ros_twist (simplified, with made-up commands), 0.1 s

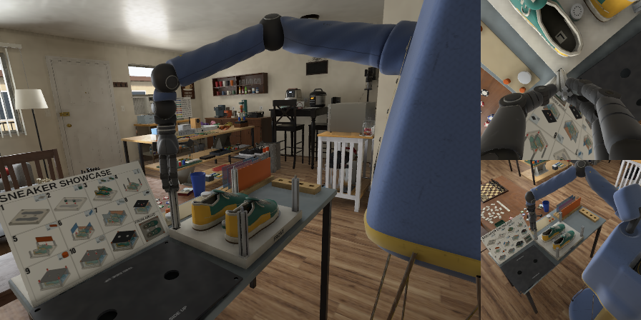R 802 115 197, -2 2 -100, -76 65 3, 14, tips 0 -18 176, 15 18 178, -15 19 178. Base. Camera 54 610 476, 64 -74 -23, -76 -65 -4

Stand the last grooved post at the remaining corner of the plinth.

twist: {linear: {x: 0.002, y: 0.001, z: -0.037}, angular: {x: 0.04, y: 0.04, z: -0.08}}
gripper: {position: 0.000}
thumb: {thumb_x: 0.000, thumb_y: 0.000, thumb_z: 0.000}
index: {index_x: 0.000, index_y: 0.000, index_z: 0.000}
middle: {middle_x: 0.000, middle_y: 0.000, middle_z: 0.000}
cmd_vel: {linear: {x: 0.000, y: 0.000}, angular: {z: 0.00}}
